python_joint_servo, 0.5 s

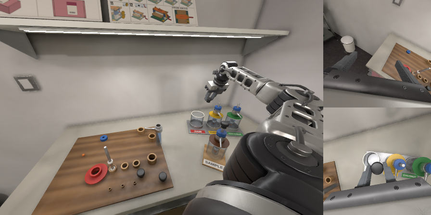R joints 93 102 -79 69 -95 80 1, 299 -733 1096, 33 -21 -92, -56 -83 -1, 32. L joints 130 81 -117 139 -123 56 59, 450 247 1169, 82 -17 -54, -20 -98 1, 110. Torso joints 470. Base. Head -48 29. Camera 101 -67 1371, 59 -65 -48, -74 -67 0
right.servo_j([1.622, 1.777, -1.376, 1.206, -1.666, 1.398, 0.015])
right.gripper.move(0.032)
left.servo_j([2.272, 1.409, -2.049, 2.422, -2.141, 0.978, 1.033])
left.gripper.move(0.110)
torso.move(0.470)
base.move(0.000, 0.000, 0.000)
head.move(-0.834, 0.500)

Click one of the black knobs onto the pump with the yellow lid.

right.servo_j([1.629, 1.748, -1.286, 0.904, -1.685, 1.448, -0.268])
right.gripper.move(0.000)
